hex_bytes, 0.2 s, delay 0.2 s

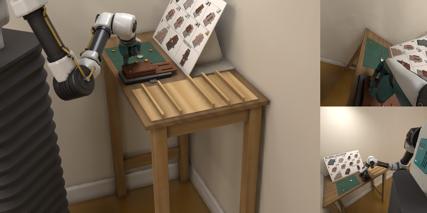R -155 812 1745, 0 100 0, 2 0 100, 2, tips 17 34 106, 18 57 108, 7 44 66, -10 41 59, -21 40 54. Base. Camera 851, -2 50 87, 100 4 0

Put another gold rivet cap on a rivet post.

7FF807811800800800FC97FE7DC8127F481D80F800800800800800800800800800800800800
